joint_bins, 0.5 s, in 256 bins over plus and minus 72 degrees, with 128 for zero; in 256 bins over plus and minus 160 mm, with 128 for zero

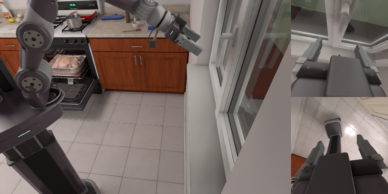R joints 0 19 -18 124 0 55 0, 393 -188 1356, 0 0 -100, 0 -100 0, 94. L joints 68 24 -1 97 -112 -20 100, 340 702 1440, 57 58 -58, 72 -70 0, 94. Torso joints 974. Camera 759 192 1757, -63 41 -66, 59 80 -7

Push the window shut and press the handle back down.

128 128 128 128 128 128 128 255 128 128 128 128 128 128 128 255 128
